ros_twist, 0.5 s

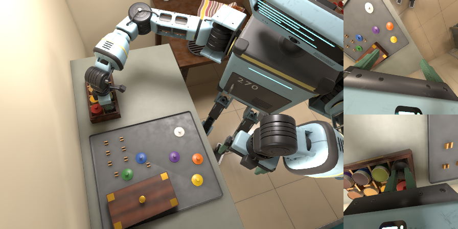R 451 -563 84, 0 0 -100, 68 73 1, 21. L 480 21 357, 0 -1 -100, 0 100 -1, 110. Base. Camera 739 -117 946, -42 -17 -89, -51 86 8

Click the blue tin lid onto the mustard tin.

right_twist: {linear: {x: 0.013, y: 0.033, z: 0.068}, angular: {x: 0.00, y: 0.00, z: 0.00}}
right_gripper: {position: 0.021}
left_twist: {linear: {x: 0.000, y: 0.000, z: 0.000}, angular: {x: 0.00, y: 0.00, z: 0.00}}
left_gripper: {position: 0.110}
cmd_vel: {linear: {x: 0.000, y: 0.000}, angular: {z: 0.000}}
